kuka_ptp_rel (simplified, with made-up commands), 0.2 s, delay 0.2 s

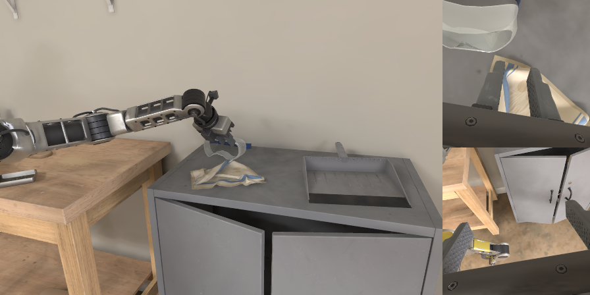R joints 86 36 -31 108 -61 89 -9, 340 -60 1235, 0 83 -56, 100 4 5, 110. L joints 28 80 -11 78 -142 82 60, 407 724 995, 20 68 -71, 96 -29 0, 28. Torso joints 360. Camera 728 -205 1306, -33 89 -32, 94 33 -3

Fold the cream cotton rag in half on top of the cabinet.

L: PTP_REL {A1 -1.28, A2 -1.81, A3 -0.80, A4 -4.10, A5 -1.19, A6 -4.00, A7 0.72}
